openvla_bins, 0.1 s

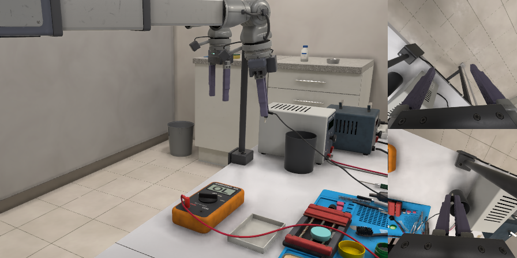R 178 -47 943, 17 92 34, 29 -38 88, 8. L 78 -108 1173, 0 96 27, -41 -25 88, 80. Camera 376, 0 -96 -27

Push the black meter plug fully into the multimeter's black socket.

119 132 115 128 123 126 0 128 128 128 128 128 128 255
